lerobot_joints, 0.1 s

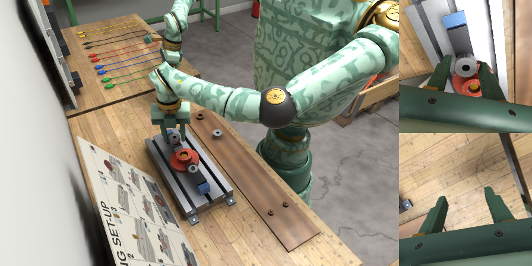R joints 53 71 -65 129 84 -97 -80, 392 -321 128, 30 -7 -95, -22 -98 0, 59. L joints 72 0 -80 65 102 -110 160, 488 -34 96, 0 0 -100, -88 48 0, 43. Torso joints 424. Base. Camera 694 545 688, -33 -65 -69, -88 48 -3
{"right_j1.pos": 52.7, "right_j2.pos": 71.2, "right_j3.pos": -65.1, "right_j4.pos": 129.3, "right_j5.pos": 84.1, "right_j6.pos": -96.5, "right_j7.pos": -80.4, "right_grip.pos": 53, "left_j1.pos": 72.4, "left_j2.pos": -0.3, "left_j3.pos": -80.0, "left_j4.pos": 65.1, "left_j5.pos": 102.0, "left_j6.pos": -109.5, "left_j7.pos": 160.4, "left_grip.pos": 39, "t1.pos": 424.1, "forward.pos": 0.0, "left.pos": 0.0, "turn_left.pos": 0.0}

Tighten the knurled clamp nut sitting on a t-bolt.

{"right_j1.pos": 52.7, "right_j2.pos": 71.2, "right_j3.pos": -65.1, "right_j4.pos": 129.2, "right_j5.pos": 84.1, "right_j6.pos": -96.5, "right_j7.pos": -80.4, "right_grip.pos": 53, "left_j1.pos": 72.4, "left_j2.pos": -0.4, "left_j3.pos": -80.0, "left_j4.pos": 64.8, "left_j5.pos": 101.9, "left_j6.pos": -109.4, "left_j7.pos": 160.6, "left_grip.pos": 39, "t1.pos": 424.1, "forward.pos": 0.0, "left.pos": -0.1, "turn_left.pos": 0.0}
